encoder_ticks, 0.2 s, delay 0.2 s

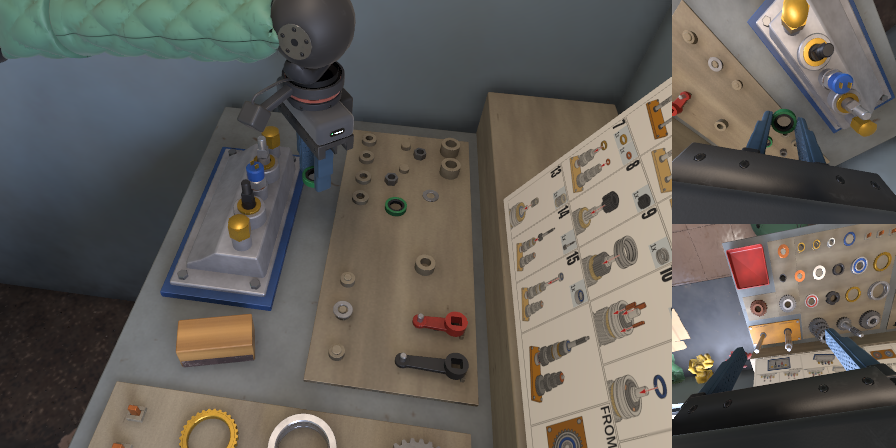R joints 108 43 -88 118 -71 96 -104, 633 -105 400, 0 0 -100, 0 100 0, 110. L joints 22 69 -15 105 73 -102 53, 662 613 122, 0 0 -100, -54 84 0, 32. Torso joints 667. Base. Camera 710 112 601, -2 65 -76, 100 6 2
3282,2532,1046,3386,1235,3143,869,110,2302,2836,1873,3243,2879,889,2646,32,667,0,0,2048

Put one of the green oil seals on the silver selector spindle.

3282,2532,1046,3385,1234,3143,868,110,2165,2963,1975,3282,2979,955,2728,0,667,0,0,2048
